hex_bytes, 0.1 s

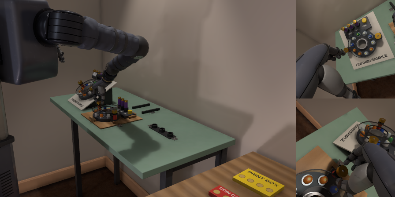R -263 456 1455, 0 100 0, -74 0 67, 21, tips 15 21 124, 15 72 125, 6 43 74, -10 40 66, -22 39 59. L -518 253 1527, 0 100 0, -66 1 -75, 96, tips 15 12 123, 21 -106 124, 4 -106 125, -13 -107 122, -28 -104 102. Base. Camera 526, 0 29 96, 100 -1 0

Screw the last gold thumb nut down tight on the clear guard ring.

800800800801800649C73800800800800800800800800800800800800800800800800800800800800800000800800800800800800800800800800800800800800800800800800
